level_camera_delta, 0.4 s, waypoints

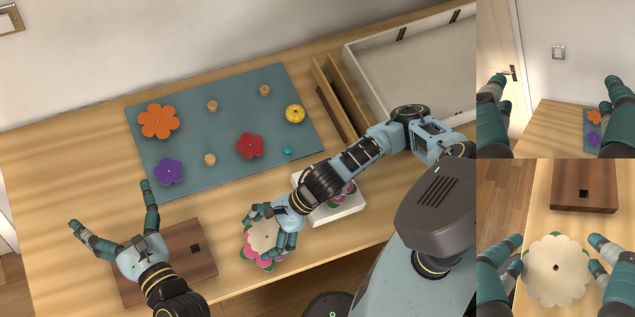R 90 1379 512, -56 79 -27, -44 0 90, 76, tips 19 -46 131, 19 46 131, -19 50 131, -19 -50 131. L -184 1003 417, -56 7 83, 83 1 56, 112, tips 19 66 131, 19 -66 131, -19 -66 131, -19 66 131. Base. Camera 1476, 2 89 46, 100 -3 0

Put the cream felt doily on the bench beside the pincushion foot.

R500524499500500500501t500500500i500500500m500457494r500543494 L500500500500500500500 B500500500
